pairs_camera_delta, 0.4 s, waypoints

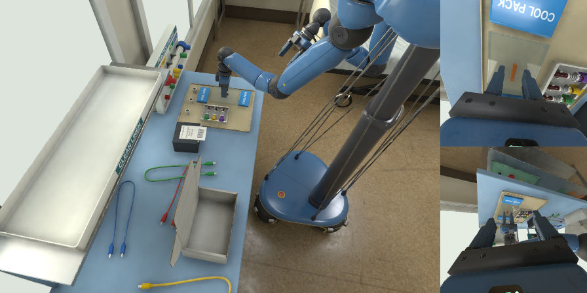R 315 -418 1286, -56 63 53, 35 76 -54, 78. L 24 -284 1406, 0 59 81, -15 80 -58, 38. Base. Camera 1860, 1 -58 -81

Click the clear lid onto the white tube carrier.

L: position x=+0 y=+3 z=+4 rotation rx=+0.3 ry=+0.0 rz=+0.3 | base forward=+0 left=+0 turn_left=+0.0
